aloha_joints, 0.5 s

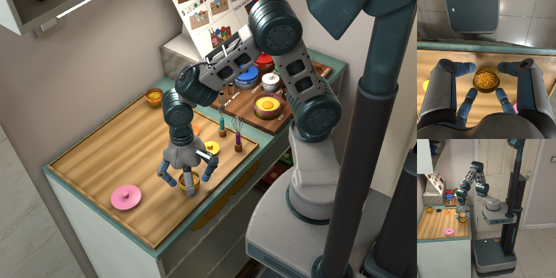R joints 54 -101 16 119 0 45 3, 385 110 873, 0 0 -100, 72 70 0, 68, tips 0 -43 157, 44 0 157, 0 44 158, -44 0 158. Torso joints 556. Base. Camera -188 668 1838, 46 -53 -72, -80 -60 -7
[0.947, -1.763, 0.276, 2.076, -0.008, 0.789, 0.048, 0.42, 0.000, -0.043, 0.157, 0.044, 0.000, 0.157, 0.000, 0.044, 0.158, -0.044, 0.000, 0.158, 0.556, 0.000, 0.000, 0.000]

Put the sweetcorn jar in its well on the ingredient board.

[0.947, -1.763, 0.289, 2.084, -0.008, 0.766, 0.048, 0.34, 0.000, -0.035, 0.158, 0.036, 0.000, 0.158, 0.000, 0.035, 0.158, -0.035, 0.000, 0.158, 0.556, 0.000, 0.000, 0.000]
